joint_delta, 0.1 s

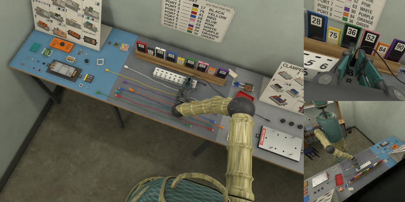R joints 91 -8 33 86 6 89 147, 850 147 872, 100 4 0, 4 -100 -1, 15. Torso joints 745. Base. Camera 98 107 2242, 35 14 -93, 39 -92 0

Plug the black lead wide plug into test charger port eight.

R501500501502502498498485 B500500500
